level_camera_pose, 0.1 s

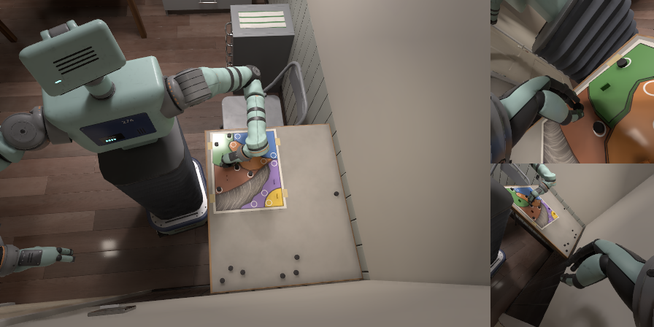R -437 778 40, 1 100 0, 100 -1 4, 15, tips 13 25 105, 18 53 105, 3 54 105. L -19 1078 418, -2 100 -1, 98 2 20, 12, tips 13 -27 104, 20 -52 105, 5 -52 105. Base. Camera 1137, 4 93 36, 100 -4 0
R391694260501600500600499504015t500500500i500500500m500500500 L495769354498600499598502520012t500500500i500500500m500500500 B500500500

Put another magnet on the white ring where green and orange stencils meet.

Rt500501500 L497770370498600500598502520000t500495499i500502500m500504498
